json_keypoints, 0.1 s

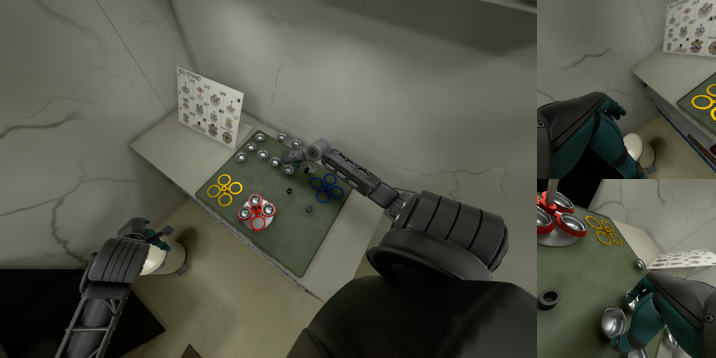R 424 -465 906, 7 -16 -99, 90 44 0, 42, tips 15 8 125, 15 86 125, 7 44 74, -10 40 66. L 527 102 1107, 0 0 -100, -100 0 0, 96, tips 15 12 123, 21 -106 124, 4 -106 125, -13 -107 122. Base. Camera 201 -48 1673, 29 -35 -89, -76 -65 0
{"right": {"points": [414.9, -446.8, 1024.0, 395.7, -479.2, 905.9, 451.7, -451.7, 905.7], "thumb": [15.1, 7.5, 124.5], "index": [14.8, 86.2, 125.3], "middle": [6.5, 43.8, 74.4], "ring": [-9.9, 40.3, 65.7]}, "left": {"points": [526.6, 102.3, 1226.8, 468.5, 102.3, 1106.8, 584.5, 102.3, 1106.8], "thumb": [15.0, 12.0, 123.1], "index": [21.1, -105.6, 124.2], "middle": [4.0, -106.2, 125.3], "ring": [-12.6, -106.9, 121.5]}, "base": [0.0, 0.0, 0.000]}

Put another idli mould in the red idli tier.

{"right": {"points": [414.0, -447.6, 1013.6, 395.7, -478.9, 895.0, 452.0, -451.8, 895.6], "index": [14.7, 86.7, 125.3], "middle": [6.6, 43.9, 73.7], "ring": [-9.9, 40.3, 65.8]}, "left": {"points": [526.6, 102.3, 1226.8, 468.6, 102.2, 1106.8, 584.6, 102.3, 1106.8]}, "base": [-0.2, 0.0, 0.000]}
